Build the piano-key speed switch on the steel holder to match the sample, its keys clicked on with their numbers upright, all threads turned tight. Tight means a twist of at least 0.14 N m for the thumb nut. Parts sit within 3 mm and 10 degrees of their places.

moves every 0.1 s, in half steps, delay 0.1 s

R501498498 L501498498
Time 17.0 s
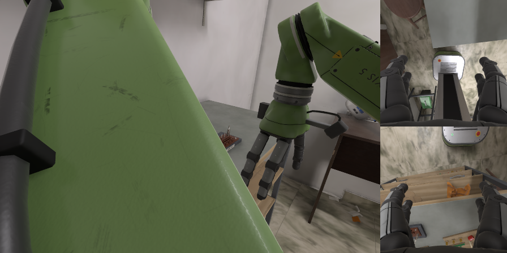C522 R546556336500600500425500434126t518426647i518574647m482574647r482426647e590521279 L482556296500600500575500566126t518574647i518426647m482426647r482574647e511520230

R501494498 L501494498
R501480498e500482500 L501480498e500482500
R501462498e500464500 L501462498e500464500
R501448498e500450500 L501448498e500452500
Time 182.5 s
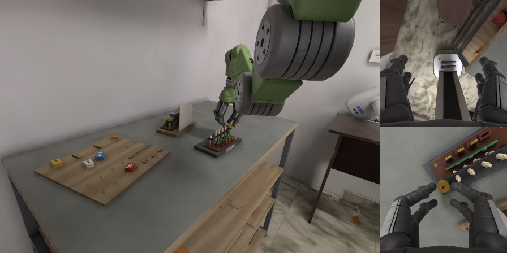C522 R544570443498600506407500463026t519479646i518521647m482520647r482480646e542523363 L436540268500600500517500598126t518574647i518426647m482426647r482574647e500505234

R503498498500508500500
R503496498500508500500t500499500i500499500m500499500r500501500
R503496498500516500500t500507497i500488495m500489495r500510495
R509498499500552500500t500516493i500476489m500478489r500521490
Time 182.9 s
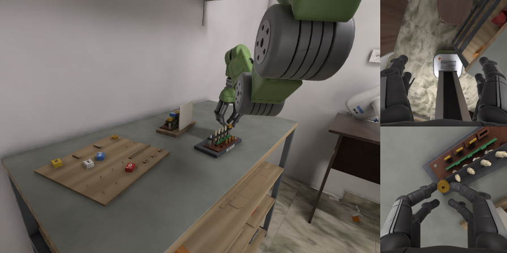C522 R544569443498600506405500470020t519482646i518517646m482515646r482485646e542523364 L436540268500600500517500598126t518574647i518426647m482426647r482574647e500505234

R516498500501592502500t500522490i500469483m500471484r500528485
R520498498501612502500i500470484m500480489r500520489
R519496493500616500500t500521490i500469484m500481490r500519490
R517496490500618500500
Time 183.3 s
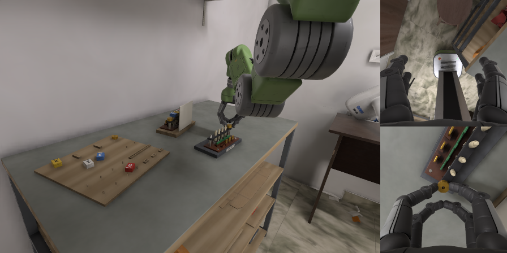C522 R547570443501600506405499530015t518485645i518515645m482505641r482494641e542524364 L436540268500600500517500598126t518574647i518426647m482426647r482574647e500505234

R515498486500620500500t500520491
R511498484500618500500
R510498482500618500500
R505498481500618500500
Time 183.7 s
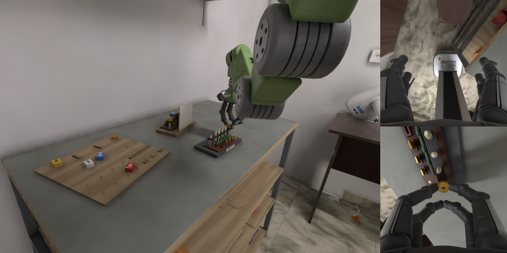C522 R550570440506600503459500591015t518485645i518515645m482504642r482494642e542525363 L436540268500600500517500598126t518574647i518426647m482426647r482574647e500505234

R503498482500610500500
R502498487500570500500t500519491i500470485m500483490r500518490
R503498493501528502500
Ri500472486m500483491r500517491
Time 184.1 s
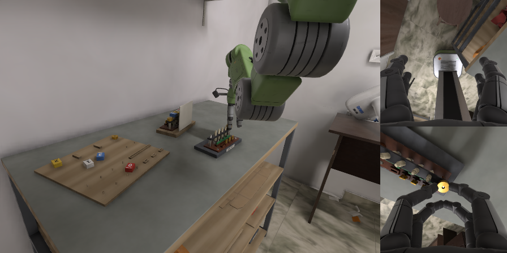C522 R550570438506600499521499598015t518485645i518515646m482504642r482494642e542526363 L436540268500600500517500598126t518574647i518426647m482426647r482574647e500505234

R502498496500500500500
hold
hold
R502498499500496500500t501514494i500478491m500488494r500513494
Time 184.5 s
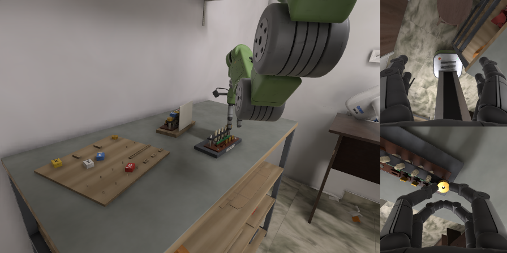C522 R550570437506600499521499598015t518485645i518515646m482504642r482494642e542526363 L436540268500600500517500598126t518574647i518426647m482426647r482574647e500505234

R502498499500486500500t500505498i500492497m500496498r500505498
R501498506500446500500t500499500i500501500m500501500r500499500
R500498512500406500500i500501500m500501500
R499498514500384500500t500499500i500501500m500501500r500498500
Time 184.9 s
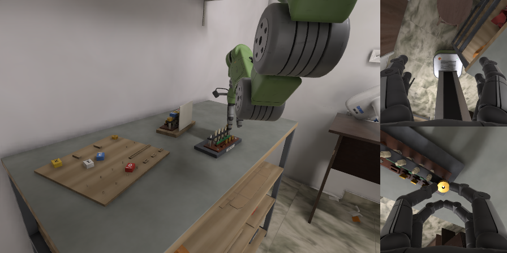C522 R550570439506600501496500600018t518483646i518517646m482506643r482493643e542525363 L436540268500600500517500598126t518574647i518426647m482426647r482574647e500505234

R495498515500382500500t500498500i500501500m500502500r500498500
R491498512500382500500
R487498510500380500500t500499500
R487498506500380500500i500501500m500507502r500494502
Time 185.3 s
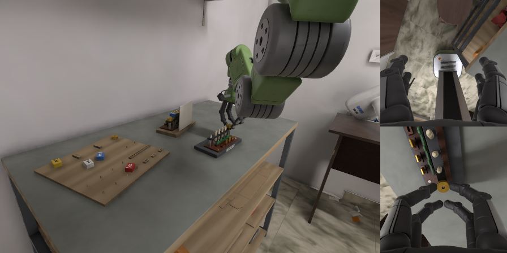C522 R549570442504600505423500564022t518481646i518518646m482508643r482491643e542524364 L436540268500600500517500598126t518574647i518426647m482426647r482574647e500505234

R485498502500380500500m500509503r500492503
R485498498500380500500i500501500
R485496498501388502500t500499501i500501500m500506502r500495502
R491496496501428502500m500504501r500496501
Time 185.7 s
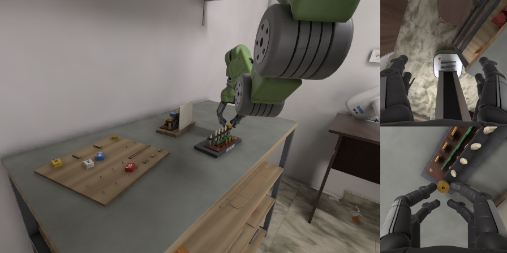C522 R545570443499600506401500484023t518481646i518519646m482516645r482484645e542523364 L436540268500600500517500598126t518574647i518426647m482426647r482574647e500505234

R498498497500472500500i500501500m500503501
Rm500502501
Rm500502501
Rt500503499i500498500m500498500r500502500
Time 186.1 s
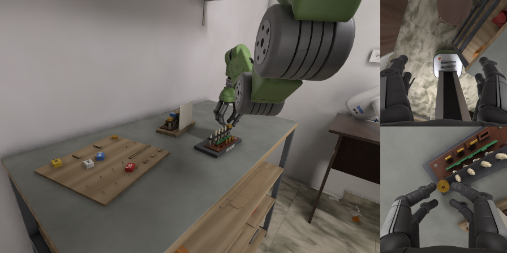C522 R544570443498600505407500463024t518480647i518520646m482520647r482481646e542522364 L436540268500600500517500598126t518574647i518426647m482426647r482574647e500505234

R502498496500504500500t500505500i500495500m500495500r500504501
R503498498500506500500
R502500499501508502500t500502499i500497499m500497499r500502499
R503500498503516501500t500510496i500486494m500487494r500513494
R509498499500552500500t500517492i500475488m500477488r500523488
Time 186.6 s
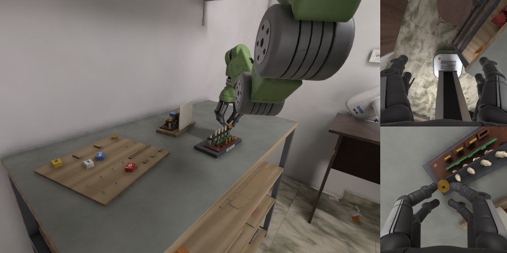C522 R544570443498600506405500468019t518483647i518518646m482515646r482484646e542523363 L436540268500600500517500598126t518574647i518426647m482426647r482574647e500505234

R515498498500592500500t500520491i500472486m500475487r500525487
R519498496500614500500t501520490i500471485
R519498493500618500500t501522490i500470485m500481490r500519490
R517498490500618500500i500471486m500482491r500518491
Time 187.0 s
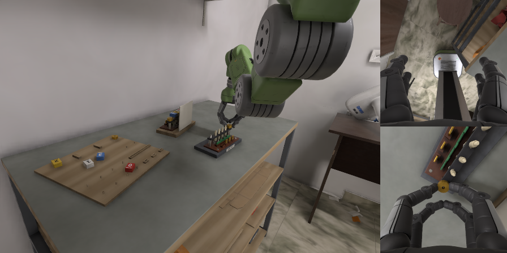C522 R547570443502600506405500531015t518485646i518516645m482505641r482494642e542524364 L436540268500600500517500598126t518574647i518426647m482426647r482574647e500505234

R515498486501616502500t500521490
R511498484501618502500t500520491
R509498483500618500500t500518492i500474488m500485492r500515492
R506498482500618500500t500516493i500476489m500487493r500513493
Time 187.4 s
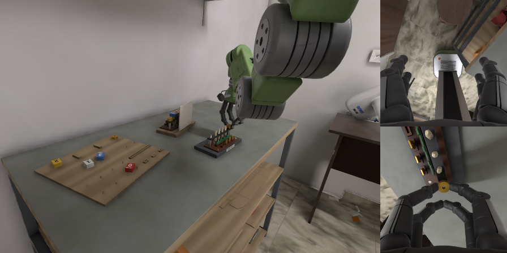C522 R550570440506600502469499595015t518485646i518516646m482505642r482494642e542525363 L436540268500600500517500598126t518574647i518426647m482426647r482574647e500505234

R503498482500610500500t500515494i500478491m500489495r500511495
R502498487500572500500t500514495i500480492m500491496r500510496
Rt500513495i500481492r500509496
Rt501512495i500482493m500493497r500507497
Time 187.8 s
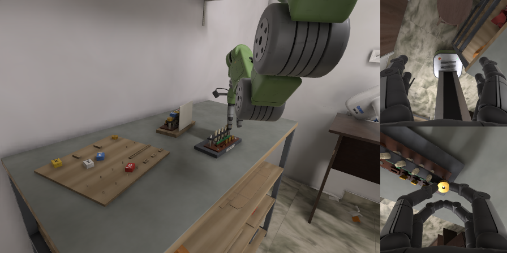C522 R550570437506600499521499598015t518485646i518516646m482505643r482494643e542526363 L436540268500600500517500598126t518574647i518426647m482426647r482574647e500505234

Rt501510496i500485495m500496498r500505498
Rt500507497i500490497m500497499r500503499
R502498499500496500500t500503499i500496499m500499499r500501499
R503498501500486500500t499500500i500500499m500500499r500499500
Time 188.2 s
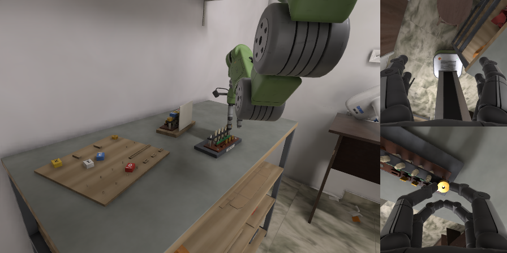C522 R550570438506600499520500598017t518484646i518516646m482506643r482493643e542525363 L436540268500600500517500598126t518574647i518426647m482426647r482574647e500505234

R501500506500448500500t500499500i500501500m500501500
R502500511500408500500t500499500i500502500m500501500r500499500
R499498514500386500500t500498500i500502500m500502500r500498500
R495498515500380500500t500497500i500503500m500503500r500497500
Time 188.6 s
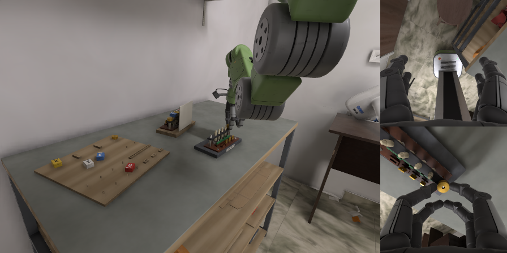C522 R550570439506600502476500597021t518482647i518518646m482507643r482492643e542525364 L436540268500600500517500598126t518574647i518426647m482426647r482574647e500505234

R491498512500380500500t500498500i500502500m500506501r500494501
R487498510500380500500i500501500m500509503r500492502
R485496507501382502500m500509503r500492503
R485498502501380502500m500507502r500494502
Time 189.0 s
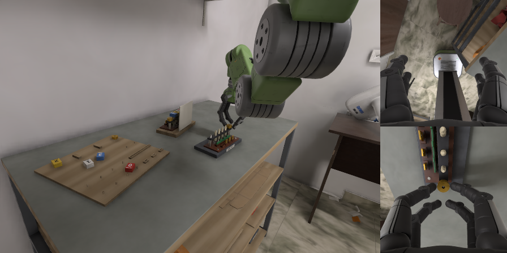C522 R548570443503600505411500546025t518480647i518520646m482514645r482485645e542524364 L436540268500600500517500598126t518574647i518426647m482426647r482574647e500505234

R485498498502380499500m500505501r500496501
R486498497502388499500
R491498496500428500500
hold
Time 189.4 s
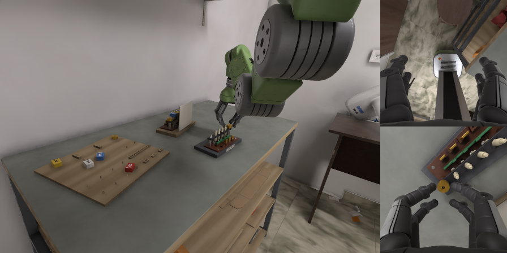C522 R544570443498600506405500468025t518480647i518520646m482520646r482480646e542523363 L436540268500600500517500598126t518574647i518426647m482426647r482574647e500505234

hold
hold
R502496499500504500500t500505500i500496501m500496501r500504501
R503496498500506500500
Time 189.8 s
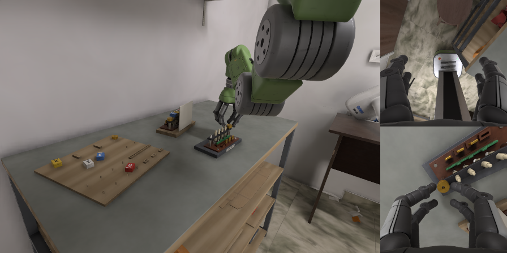C522 R544570443498600506407500463025t518480647i518520646m482520646r482480646e542523364 L436540268500600500517500598126t518574647i518426647m482426647r482574647e500505234

R503496498500508500500i500495500m500496500r500504500
R503498498500516500500t500504498i500495498m500495498r500505498
R509498499500552500500t500509496i500487494m500488495r500512495
R515498498503592501500t501513494i500482492m500483493r500517493
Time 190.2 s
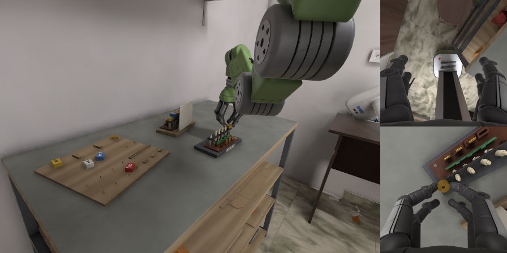C522 R545570443499600506404500473017t518484647i518517647m482515646r482486646e542523364 L436540268500600500517500598126t518574647i518426647m482426647r482574647e500505234

R519498496503614501500t501515494i500480491m500484493r500516493
R519496493500618500500t500516493i500479490m500488494r500512494
R517496490498616501500t500514494i500480491m500491495r500509495
R513496487500618500500t500512495i500482493m500493497r500507497
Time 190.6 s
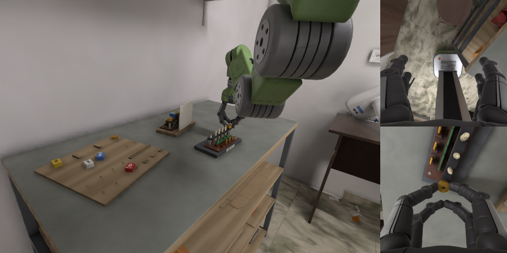C522 R548570442503600506413500550015t518485646i518516646m482506642r482494642e542524364 L436540268500600500517500598126t518574647i518426647m482426647r482574647e500505234

R511496484500618500500t500511496i500484494m500495498r500505498
R509496483501618502500t500510496i500485494m500496498r500504498
R505498481501618502500i500486494m500497498r500503498
R503498482500610500500t500509496i500488495m500498499r500502499
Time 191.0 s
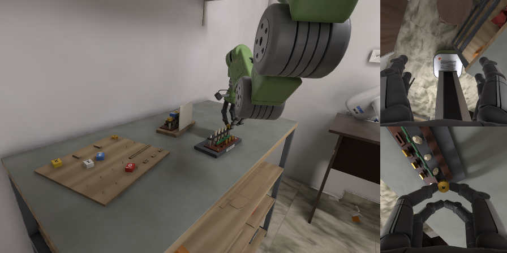C522 R550570439506600502479499598015t518485646i518516646m482506643r482494643e542525363 L436540268500600500517500598126t518574647i518426647m482426647r482574647e500505234

R502498487500572500500t500508497i500489496m500499500r500501500
Ri500488495m500498499r500502499
Rt501510496i500487495m500496499r500504499
Rm500496498
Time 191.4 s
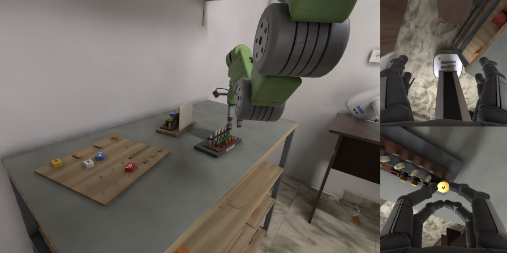C522 R550570437506600499521499598016t518484646i518516646m482507643r482493643e542526363 L436540268500600500517500598126t518574647i518426647m482426647r482574647e500505234

Rt500507497i500490496m500497499r500502499
R502496499500496500500t500502499i500497499m500499499r500501499
R500496500500486500500t499499500i500501500m500501500r500499500
R501498506500448500500t500499500i500501500m500502500r500498500
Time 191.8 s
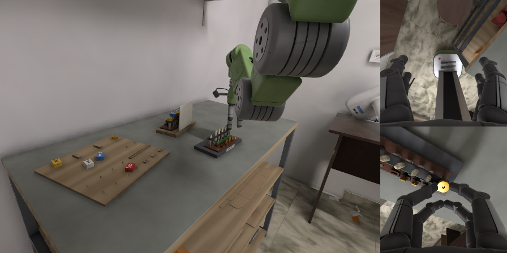C522 R550570438506600499517500599018t518483646i518517646m482507643r482493643e542525363 L436540268500600500517500598126t518574647i518426647m482426647r482574647e500505234

R500498512500408500500t500498500i500502500m500502500r500498500
R499498514500386500500t500498500i500503500m500503500r500497500
R497498514500380500500t500498500i500503500m500503500r500497500
R493498511500380500500i500502500
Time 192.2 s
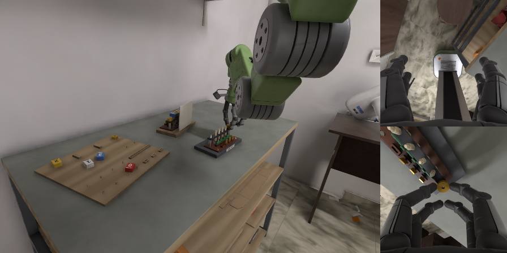C522 R550570441505600503446500584023t518481647i518520646m482510643r482490643e542524364 L436540268500600500517500598126t518574647i518426647m482426647r482574647e500505234

R487498510500380500500m500506502r500494502
R485498507500380500500m500507503r500493503
R485498502500380500500m500507503r500492503
R485498498500380500500m500505502
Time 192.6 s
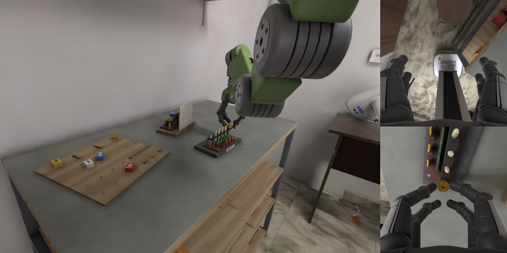C522 R547570443502600506403500525025t518480647i518520646m482516645r482485645e542523364 L436540268500600500517500598126t518574647i518426647m482426647r482574647e500505234

R485498498501390502500m500504501
R491498496501428502500r500498501
hold
hold
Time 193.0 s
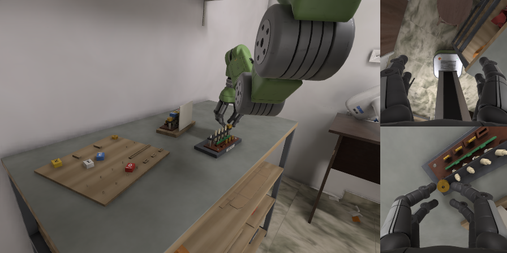C522 R544570443497600506407500463025t518480647i518521646m482520646r482480647e542523363 L436540268500600500517500598126t518574647i518426647m482426647r482574647e500505234

hold
Rt500505500i500495500m500496500r500506500
hold
Rt500505500m500495500r500506500
Rt500500499i500499500m500495500r500506500
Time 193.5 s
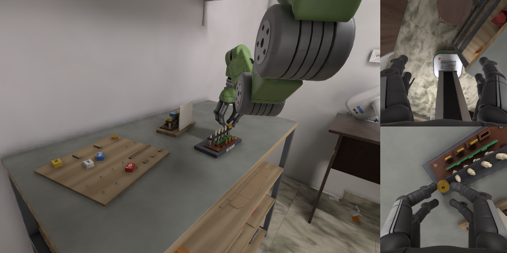C522 R544570443497600506407500463019t518483647i518518647m482517646r482485647e542523363 L436540268500600500517500598126t518574647i518426647m482426647r482574647e500505234

Rm500495500
Rt500502499m500498500r500501499
Rt500512497i500486495m500489495r500513494
Rt500521492i500473488m500477488r500524487
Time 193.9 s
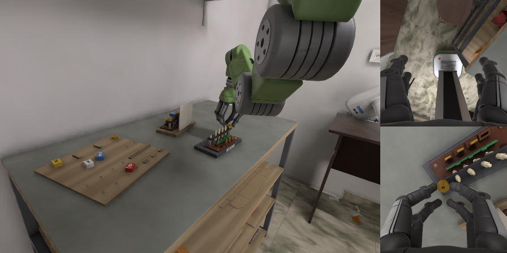C522 R544570443497600506407500463019t518482646i518518647m482513646r482489646e542523363 L436540268500600500517500598126t518574647i518426647m482426647r482574647e500505234

Rt500526487i500465480m500470481r500531480
Rm500475485r500525484
R503496498502524499500t500525487i500465480m500475485r500525484
R512496500500566500500
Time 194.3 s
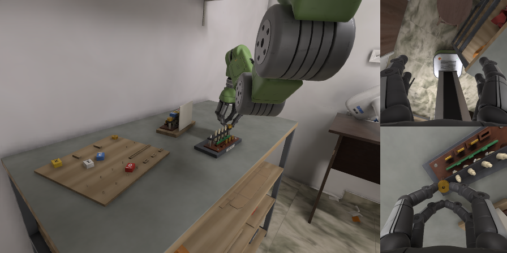C522 R544570443497600506407500464014t518485646i518516646m482506643r482497643e542523363 L436540268500600500517500598126t518574647i518426647m482426647r482574647e500505234

R516496500500600500500
R517496497500612500500
R516496492500614500500
R515496491500614500500
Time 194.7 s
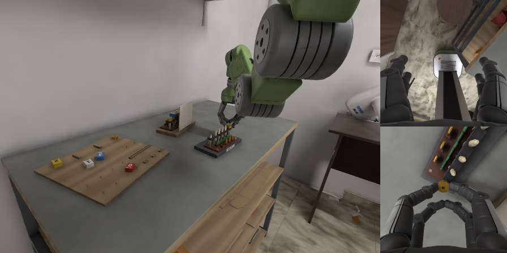C522 R548570442503600506409500542014t518485646i518516646m482506643r482497643e542524363 L436540268500600500517500598126t518574647i518426647m482426647r482574647e500505234

R513496487500612500500
R512496486501614502500
R509496483501614502500
R506496482500614500500
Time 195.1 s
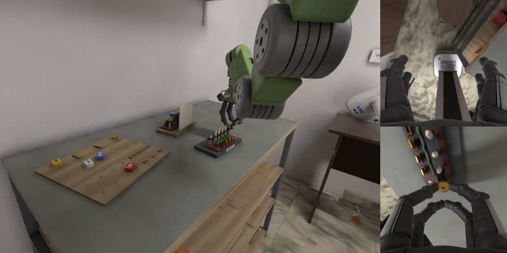C522 R550570440505600503458499591014t518485646i518516646m482506643r482497643e542525363 L436540268500600500517500598126t518574647i518426647m482426647r482574647e500505234

R502496485500598500500
R503496489500570500500
R500496493501540502500
hold
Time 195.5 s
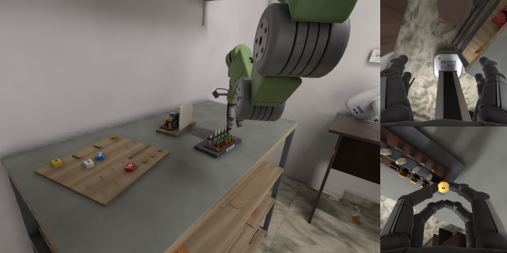C522 R550570437506600499520499598014t518485646i518516646m482506643r482497643e542526363 L436540268500600500517500598126t518574647i518426647m482426647r482574647e500505234

hold
R502496499500500500500
hold
hold
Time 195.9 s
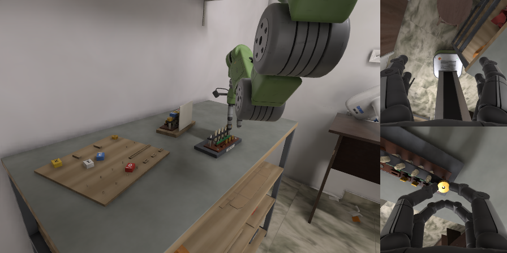C522 R550570437506600499521499598014t518485646i518516646m482506643r482497643e542526363 L436540268500600500517500598126t518574647i518426647m482426647r482574647e500505234

Rt500513494i500481492m500487493r500513493
Rt501500500i500499500m500499500r500501500
Rt500499500i500501500m500501500r500499500
Rt500499500i500502500m500501500r500499500
Rt500499499i500502499m500501499r500499499
Rt500499500i500502500m500502500r500498500
Rt500497499i500503500m500503500r500497500
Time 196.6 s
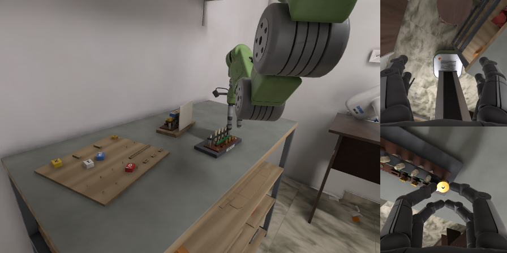C522 R550570438506600499521499598023t518480646i518520646m482511644r482492643e542525363 L436540268500600500517500598126t518574647i518426647m482426647r482574647e500505234

Ri500501500
Rt500499500m500504501r500495501
Rm500506502r500491502
R503498501500474500500i500501500m500507502r500490502
R502498508500428500500m500506502r500492502
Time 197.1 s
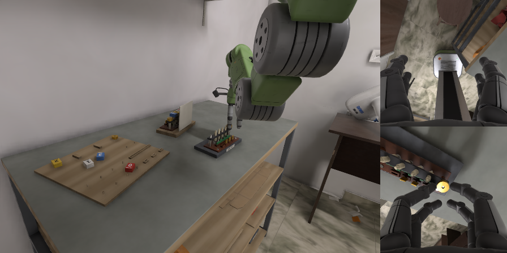C522 R550570438506600500515499599024t518480646i518520646m482516645r482485645e542525363 L436540268500600500517500598126t518574647i518426647m482426647r482574647e500505234

R501498513500394500500
R497498514500380500500m500503501r500497501
R492498514500380500500
R490498511500378500500
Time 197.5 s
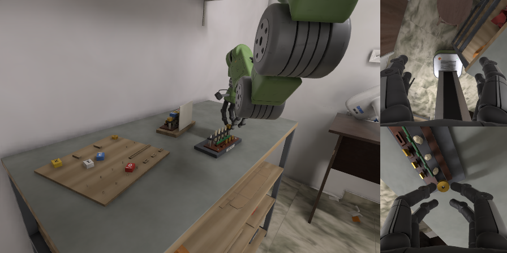C522 R549570441505600504440500580025t518480647i518521646m482520646r482480646e542524364 L436540268500600500517500598126t518574647i518426647m482426647r482574647e500505234

R487496510502378499500
R486498504502378499500
R484498500500380500500
R485498498500378500500
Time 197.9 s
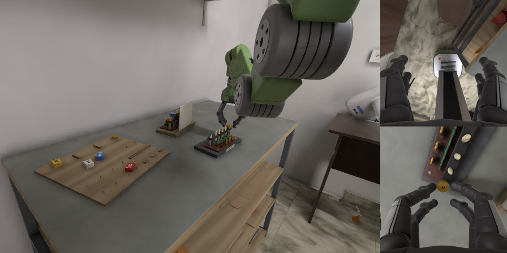C522 R546570443500600506400500506025t518480647i518521646m482520646r482480646e542523363 L436540268500600500517500598126t518574647i518426647m482426647r482574647e500505234

R487498498500404500500
R493498497500450500500
hold
R502498496
